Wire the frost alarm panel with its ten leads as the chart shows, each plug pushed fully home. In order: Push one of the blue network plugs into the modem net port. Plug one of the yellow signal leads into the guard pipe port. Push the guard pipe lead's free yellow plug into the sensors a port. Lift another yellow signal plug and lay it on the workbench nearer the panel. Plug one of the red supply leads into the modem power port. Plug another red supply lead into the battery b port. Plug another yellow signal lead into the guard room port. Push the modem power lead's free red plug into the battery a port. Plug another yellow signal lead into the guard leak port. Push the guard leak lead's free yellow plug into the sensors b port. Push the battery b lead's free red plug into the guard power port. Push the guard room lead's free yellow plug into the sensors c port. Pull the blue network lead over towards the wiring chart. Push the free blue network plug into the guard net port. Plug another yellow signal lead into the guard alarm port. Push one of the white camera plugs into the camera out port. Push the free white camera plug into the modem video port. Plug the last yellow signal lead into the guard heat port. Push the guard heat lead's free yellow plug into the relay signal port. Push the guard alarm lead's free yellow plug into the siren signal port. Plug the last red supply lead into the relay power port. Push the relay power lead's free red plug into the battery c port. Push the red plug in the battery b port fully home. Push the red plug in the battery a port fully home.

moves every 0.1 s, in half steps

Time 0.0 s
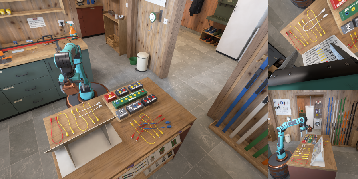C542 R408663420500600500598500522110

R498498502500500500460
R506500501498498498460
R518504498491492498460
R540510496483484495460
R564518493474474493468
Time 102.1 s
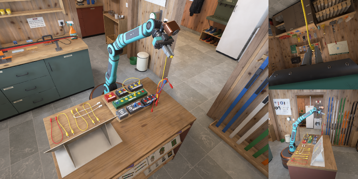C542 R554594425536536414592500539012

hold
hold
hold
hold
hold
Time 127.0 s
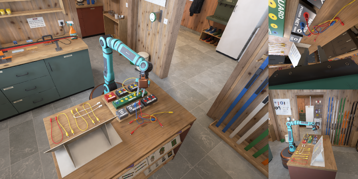C542 R518697447488580441598502483030

R470494453528410496500
R467502448527410501500
R466508444525412503500
R463512440526410507500
R458516437525408511500
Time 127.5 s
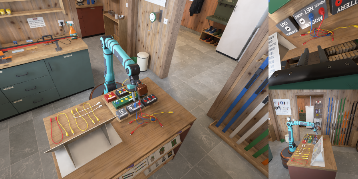C542 R512698436518590461590501544030

R453518434526404515500
R451520433523400520500
R449520431521398522500
R447520432518398527500
R448520429514400530500
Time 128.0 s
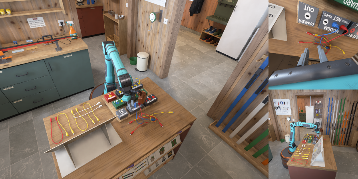C542 R502703422520597490539501592030

R453524430509402533500
R463530432506404538500
R478540435501406543500
R495550436494408548500
R515560437486410552500
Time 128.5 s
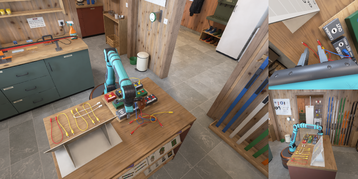C542 R496709409499600499479501598030

R530566440480412551500
R537570445475420548500
R539568451474430540500
R534560460476444530500
R526550470480458521500
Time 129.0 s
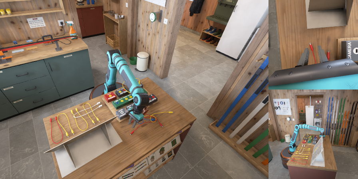C542 R503725397474593474429499570030

R517536482486474511500
R509524492491486506500
R504512497
R500506500
hold
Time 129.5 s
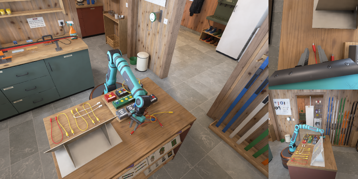C542 R505729395473591467423500564030

hold
R498498502
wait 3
R498506502
R498516502
R501534504
R503546504
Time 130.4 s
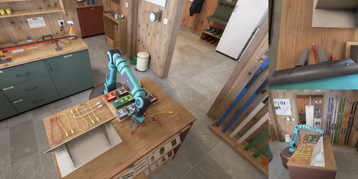C542 R505732395473591467423500564030

R503550504
R500546502
R498536502
R498528502
R498516502
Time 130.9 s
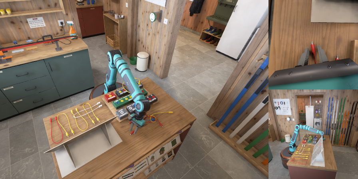C542 R506741395473590467423500564030

hold
hold
hold
R498498500500500500470
hold
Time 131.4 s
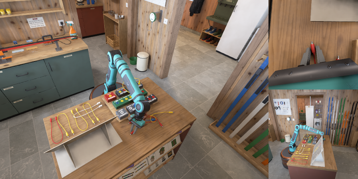C542 R506742395473591467423500564012

hold
hold
R498492502
R498482502
R498466502
R498446502
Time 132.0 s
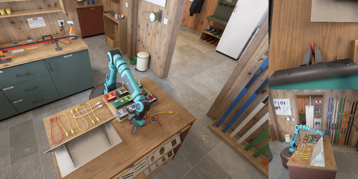C542 R506741395473591467423500564011

R498440500
R498444500
R498462500
hold
hold
